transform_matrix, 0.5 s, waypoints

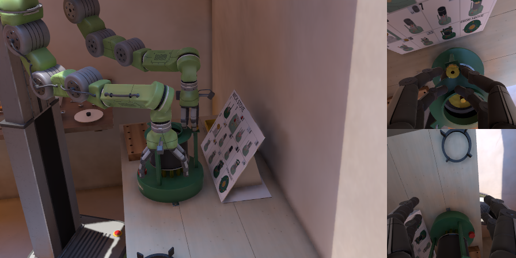R 609 -378 250, 0 0 -100, -96 -27 0, 119, tips 19 -67 146, 18 68 147, -18 67 147, -18 -68 147. L 609 -65 247, 0 0 -100, 13 -99 0, 32, tips 18 25 147, 18 -23 146, -18 -14 143, -18 14 144. Base. Camera 1011 -1473 1034, -23 84 -48, 97 25 -2
right matrix: 0.273 -0.962 0.003 0.609 -0.962 -0.273 -0.003 -0.378 0.004 -0.002 -1.000 0.250; gripper: 0.119; thumb: 0.019 -0.067 0.146; index: 0.018 0.068 0.147; middle: -0.018 0.067 0.147; ring: -0.018 -0.068 0.147
left matrix: 0.992 0.129 0.001 0.609 0.129 -0.992 -0.001 -0.065 0.000 0.001 -1.000 0.247; gripper: 0.032; thumb: 0.018 0.025 0.147; index: 0.018 -0.023 0.146; middle: -0.018 -0.014 0.143; ring: -0.018 0.014 0.144
base: 0.000 0.000 0.000

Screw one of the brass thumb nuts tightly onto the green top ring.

right matrix: 0.273 -0.962 0.003 0.609 -0.962 -0.273 -0.004 -0.378 0.004 -0.002 -1.000 0.250; ring: -0.018 -0.067 0.147
left matrix: 0.313 0.950 0.005 0.621 0.950 -0.313 0.001 -0.079 0.002 0.004 -1.000 0.248; gripper: 0.034; index: 0.018 -0.025 0.146; middle: -0.018 -0.024 0.146; ring: -0.018 0.025 0.146
